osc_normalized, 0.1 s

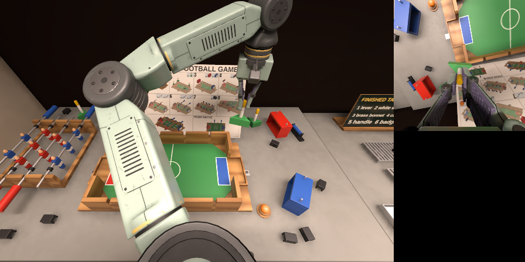R 667 -154 233, 0 -1 -100, 24 97 -1, 10. Base. Head 0 46. Camera 236 0 549, 69 0 -72, 0 -100 0

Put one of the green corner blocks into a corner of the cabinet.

[-0.032, 0.089, -0.022, -0.006, -0.001, -0.169, 1.00, 0.000, 0.000, 0.000, 0.000, 0.000]
